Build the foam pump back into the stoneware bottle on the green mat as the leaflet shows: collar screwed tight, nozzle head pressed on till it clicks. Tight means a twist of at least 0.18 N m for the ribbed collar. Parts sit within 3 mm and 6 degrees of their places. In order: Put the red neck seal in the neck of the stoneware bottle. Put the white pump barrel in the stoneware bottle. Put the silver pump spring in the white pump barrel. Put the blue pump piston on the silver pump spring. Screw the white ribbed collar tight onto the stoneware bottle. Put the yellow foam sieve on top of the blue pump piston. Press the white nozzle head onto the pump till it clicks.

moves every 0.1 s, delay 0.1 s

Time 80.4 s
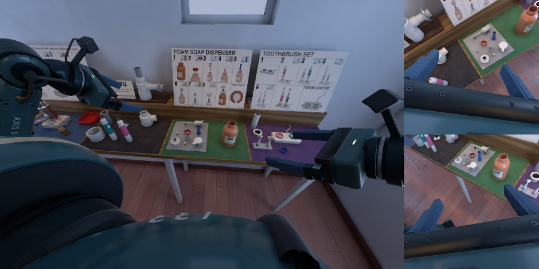C544 R545562302449558564577497564110e615579229 L440555349534565568568533435110e385577280

hold
B504501505
B513503517
B526506534
B539510550
B548513562
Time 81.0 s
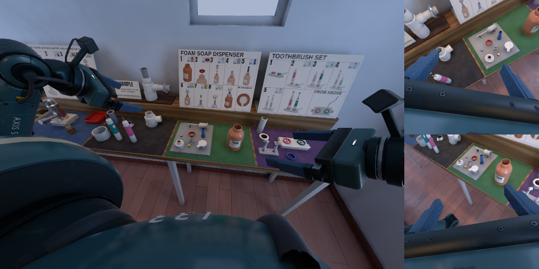C544 R546562307448557563576497565110e617580231 L440555352533565569569533436110e386577282

B553515569
B554515570
B551514567
B545512559
B535509546
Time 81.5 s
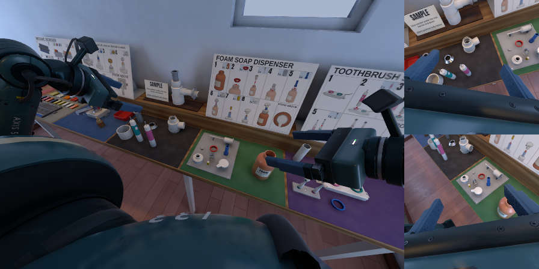C543 R547563304447558562574497567110e620581228 L441556347531565569571533437110e389578275

B523506530
B509503513
hold
hold
hold
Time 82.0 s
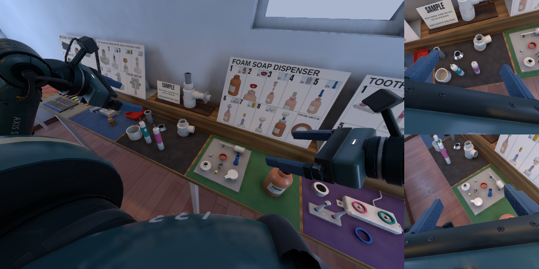C543 R548562302450558564577497563110e618580229 L443555350535565568568533434110e387577281

hold
hold
hold
R506505499501502500500 L506505500499501500460
R513512498502505501500 L514512500498501499460
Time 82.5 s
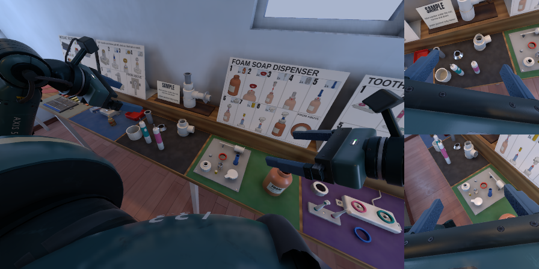C543 R548562303450557565577497563110e618580229 L443555350534565568568533434109e387577281

R523521495504508502500 L525521500498502499460
R531528494506511503500 L533527499497503498461
R536536493507513503500 L539533499496504498500
R535540494507514503500 L541535500495504497500
R529542496507514503500 L542536500495504497500
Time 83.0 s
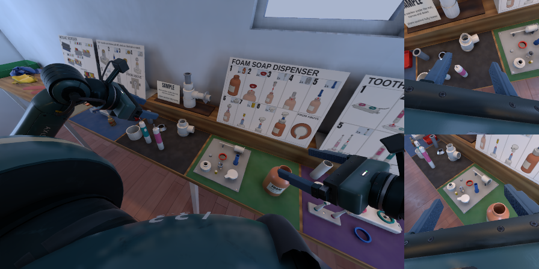C543 R563576300460549578588496548110e618584204 L458568350539568562565527429064e387576282

R523542499506514503500 L543536500495504497500
R516542500506514503500 L542535500496504498500
R511540501506513503500 L539533500496504498500
R507539502505512503500 L536532500496503498500e510495526
R504538503505511503500e451529484 L535532500496503497500e520519521
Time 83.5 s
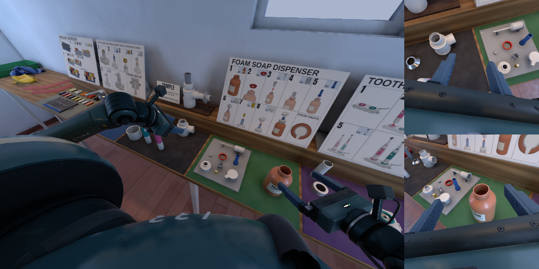C543 R572597299478538590597496525110e604592180 L479587350545571554561519423056e387567291

R503539504505511503500e441531487 L537534500496503497500e529537516
R503540504505511502500e435528490 L540536500496504497500
R503537503505510502500e441521494 L542537500495504497500
R502528502504508502500e455513497 L542537501495504497500
R501517501502505501500e472507499 L542537500495504498500
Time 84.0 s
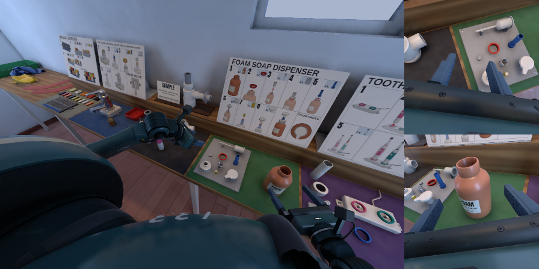C543 R574617301494529596600499506110e576606174 L499606350551573545557510419056e401583299

R501508500e487503500 L541535500495504498500
Re496501500 L540531500496504497500
R500500500 L538526501497503498500
L533520501497503498500
L525513501
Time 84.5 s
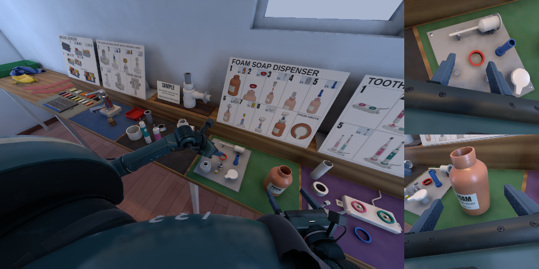C543 R574620301497528596600500503110e568608174 L520622350557574536552502414056e420597301

L515508500498501499500
L507503500
hold
hold
L501505501
L503512501
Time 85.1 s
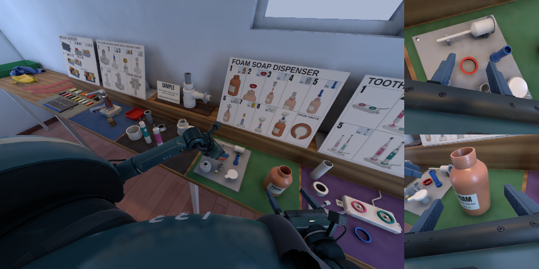C543 R574620301497528596600500503110e568608174 L526625350558574534550500414056e427600302

L504518502
L504519503
L503516502
L502512500
L500507500
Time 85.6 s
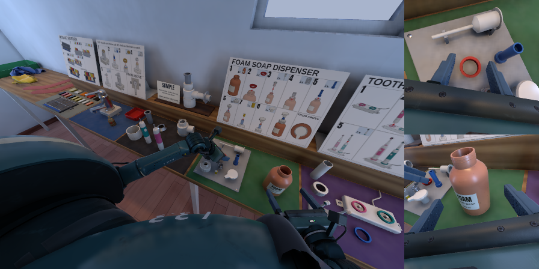C543 R574620301497528596600500503110e568608174 L527633351558574534550500414056e428602300

L500503500
hold
L500500500501500500460
L500500500501500500460
L500500500500500500460
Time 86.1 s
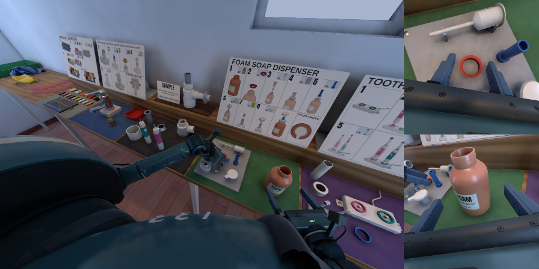C543 R574620301497528596600500503110e568608174 L528635351558574534550500414055e428602300

L500500500500500500460
L500500500500500500490
L500500500500500500490
L500498500500500500490
L500492500
L501484499
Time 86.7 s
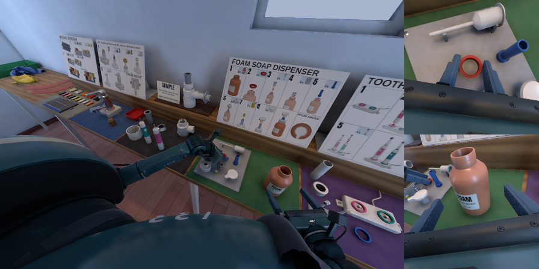C543 R574620301497528596600500503110e568608174 L528635351558574534550500414039e428602300

L505472496500503500500
L509463492500506500500
L515457488500507500500
L520457484500508500500
L529463478499509500500
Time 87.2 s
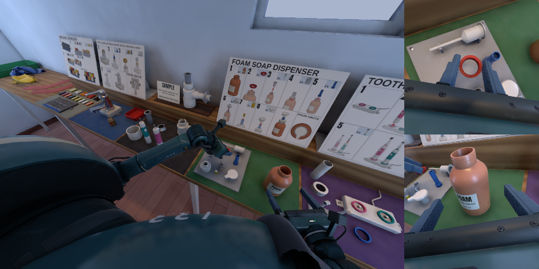C543 R574620301497528596600500503110e568608174 L531619348560574531545501411039e431599305

L535471473499510500500
L539477470500510500500
L540479469500509500500
L541480468500509500500
L540481469500509500500e543497503
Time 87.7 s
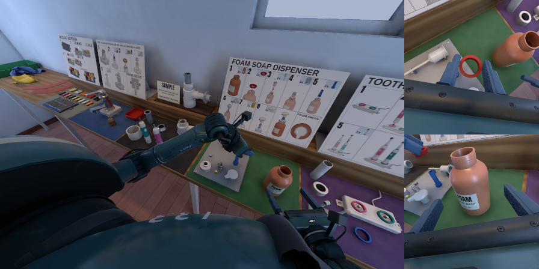C543 R574620301497528596600500503110e568608174 L549604334564574520530500404039e448597312

L538483470500509500500
L536485471500509500500
L534490474500507499500
L530497478500505499500
L523501483500504500500
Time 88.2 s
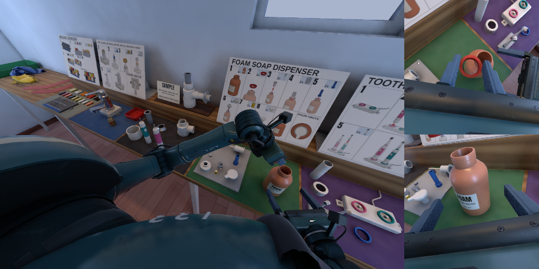C543 R574620301497528596600500503110e568608174 L569596319566574510515500401039e468594313

L515502488500503500500
L508501493
hold
hold
hold
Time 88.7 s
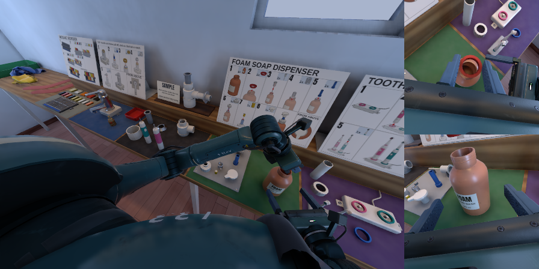C543 R574620301497528596600500503110e568608174 L576597313567574507511500401039e474593312

L499510501
L498519501
L498518500
L499510500
L500507500
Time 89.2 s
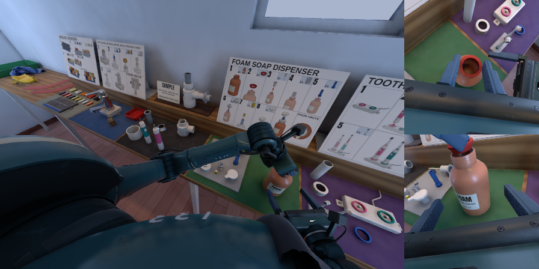C543 R574620301497528596600500503110e568608174 L575602313567574507511501401039e472595310

L500506500
hold
hold
L500502500500500500514
hold
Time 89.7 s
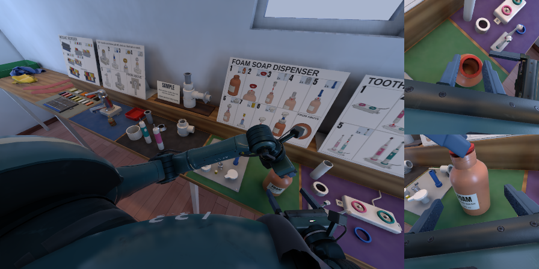C543 R574620301497528596600500503110e568608174 L575604313567574507511500401039e471596310

hold
L500502500
L498497500
L494490500
L490487504501501503500
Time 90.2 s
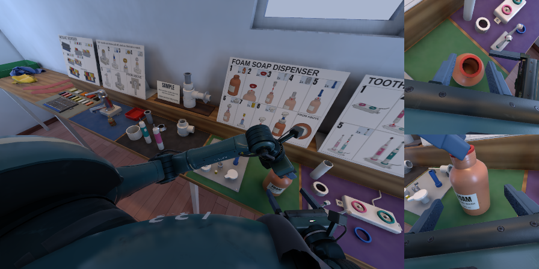C543 R574620301497528596600500503110e568608174 L575603313567574507511500401053e471596310

L486487510503503507500e501489511
L483494521505506512500e502483516
L483503531508509518500
L484512537509510521500
L484517537510510522500
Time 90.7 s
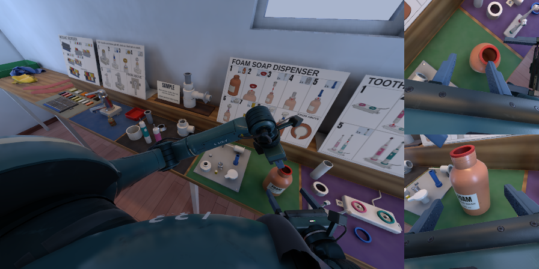C543 R574620301497528596600500503110e568608174 L567601324552585509500510401053e471589317

L484521536510510523500
L485523534510511523500
L486525532510511522500
L486528531510510522500
L487528528509509520500
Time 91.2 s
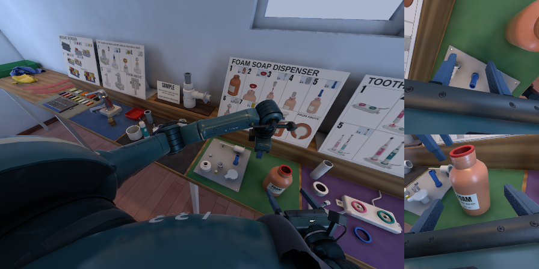C543 R574620301497528596600500503110e568608174 L559612342517597518474522406053e476577324

L489527525509509519500
L492522519507507515500
L495515513505505511500
L497509507503503506500
hold
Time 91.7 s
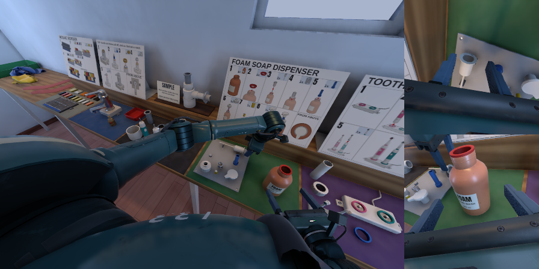C543 R574620301497528596600500503110e568608174 L554623352492595530456523413053e484572323

hold
hold
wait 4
L498506503500499500500
L497512506e500507497
L498516508500499500500
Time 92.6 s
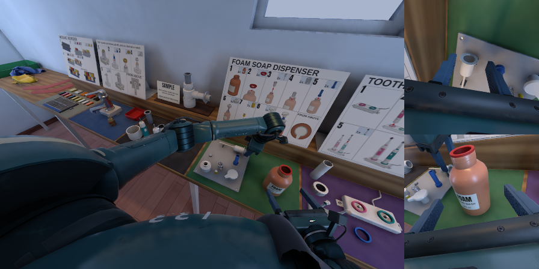C543 R574620301497528596600500503110e568608174 L554625353492595530456524413053e484572323

L499516506
L499514505
L499512504500500500460
L500507502500500500460
L500503500500500500460
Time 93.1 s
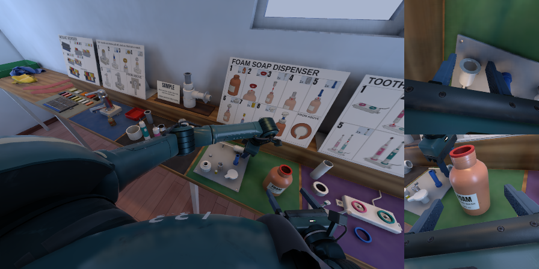C543 R574620301497528596600500503110e568608174 L553632356492595530457524413052e485575321

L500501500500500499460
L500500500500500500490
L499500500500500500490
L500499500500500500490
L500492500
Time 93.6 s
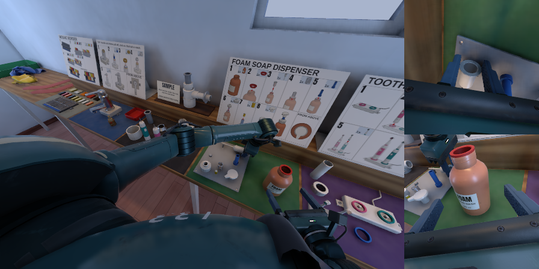C543 R574620301497528596600500503110e568608174 L553633356492595530457524413038e485575321

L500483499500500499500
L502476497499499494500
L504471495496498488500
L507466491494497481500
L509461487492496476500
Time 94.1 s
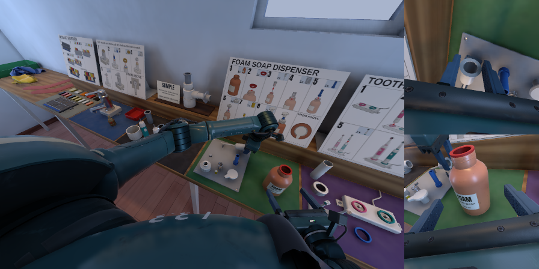C543 R574620301497528596600500503110e568608174 L554624355500596528460526412039e480574324

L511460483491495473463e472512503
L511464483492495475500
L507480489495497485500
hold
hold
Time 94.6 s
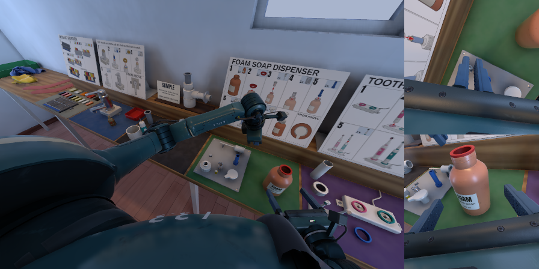C543 R574620301497528596600500503110e568608174 L559606348536592518477527406006e468578326

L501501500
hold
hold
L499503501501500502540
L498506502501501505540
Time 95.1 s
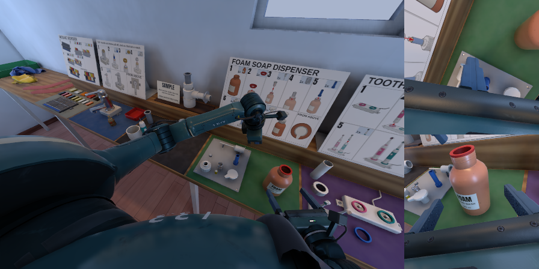C543 R574620301497528596600500503110e568608174 L559607348536592517477527406000e468578326

L497510504502502508540
L497513505504502511540
L496516506505502514534
L495518506505503516500
L495518506505503516500
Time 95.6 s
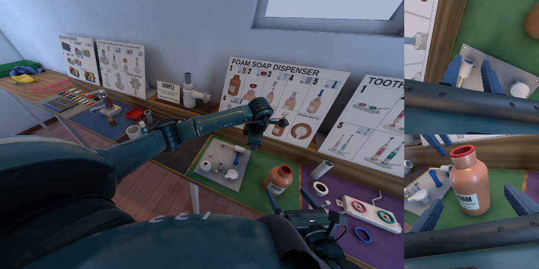C543 R574620301497528596600500503110e568608174 L557613350519596522469527409041e473575326

L495517505505503516500
L496516504505503515500
L496515504504502513500
L497512503503501509500
L498507501502501506500
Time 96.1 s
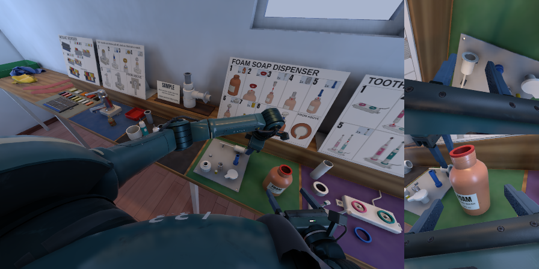C543 R574620301497528596600500503110e568608174 L555622353495596529458525413052e483572324

L500503500
hold
hold
hold
L499505502
L498510505
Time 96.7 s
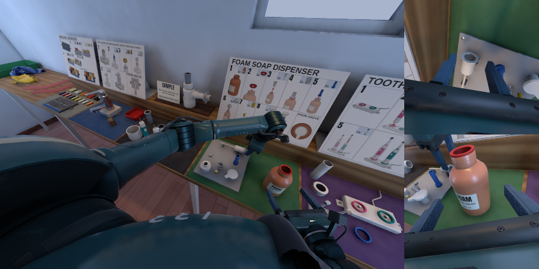C543 R574620301497528596600500503110e568608174 L555623353492595531457524413052e485571323

L497514506
L498514505
L498514505500499500500
L499513504
L500511503
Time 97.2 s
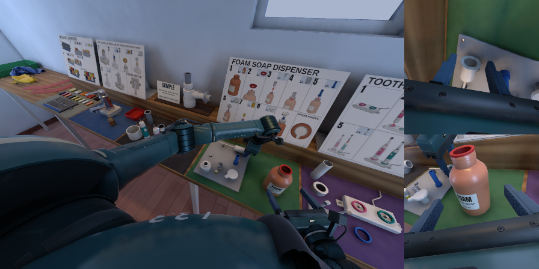C543 R574620301497528596600500503110e568608174 L553630356491595530457524413052e485573322

L500509502500500499460
L500506502500500499460
L500503501500500500460
L500500500500500500461
L500499500
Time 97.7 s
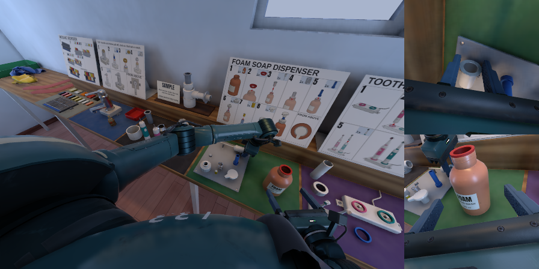C543 R574620301497528596600500503110e568608174 L553633357492595530458524413038e485574321

L500492500
L500483500500500499500
L502475498498499494500e490498506
L504472495496498489500
L507466490494497481500
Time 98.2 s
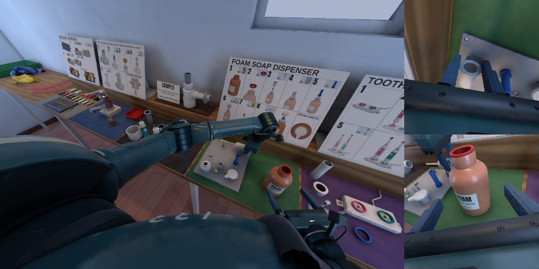C543 R574620301497528596600500503110e568608174 L554625356497596529460525412038e483573323

L509461487493496476500
L511459484492496473500
L512461481491496473500
L513464478491495473500
L513465477491495472500
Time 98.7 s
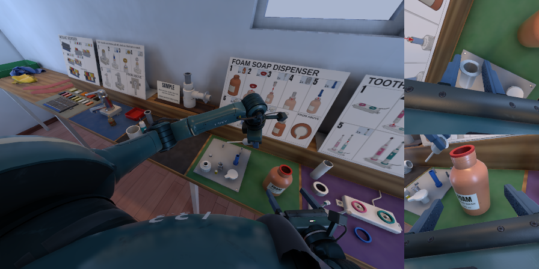C543 R574620301497528596600500503110e568608174 L559606348538591517478527406038e469577326

L513465476491495472500e482523489
L513463476491496472500
L513463476492496473500
L513462475492496472500
L513462475491495472500
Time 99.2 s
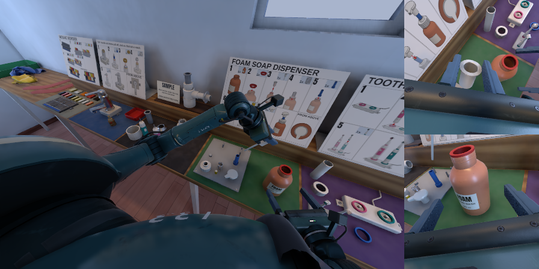C543 R574620301497528596600500503110e568608174 L566587335576564510497518402038e460587321

L512462476491495472500
L510467480492496473500
L509474482493496475500
L509482478495497483500
L510488473497498492500
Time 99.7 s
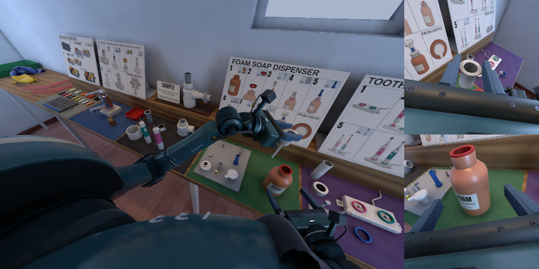C543 R574620301497528596600500503110e568608174 L572570323597524510510501400038e459600309

L509494474
L507500480
L504502489
hold
hold
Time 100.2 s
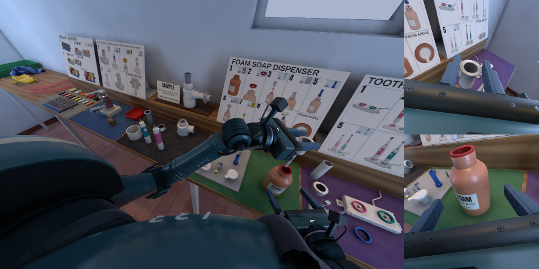C543 R574620301497528596600500503110e568608174 L576568313597521511511500401038e464604302

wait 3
L500501501
hold
L500500501
hold
hold
L501508500
L502516499
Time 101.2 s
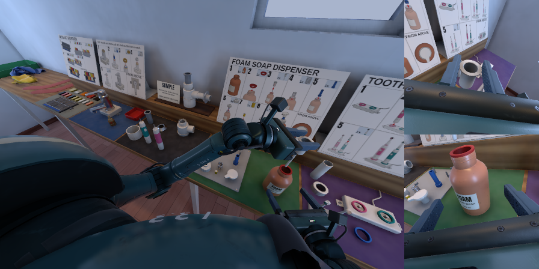C543 R574620301497528596600500503110e568608174 L576568314597521510511500401038e464604302

L502526498
L503533498
L502537499
L501536501
L500529500
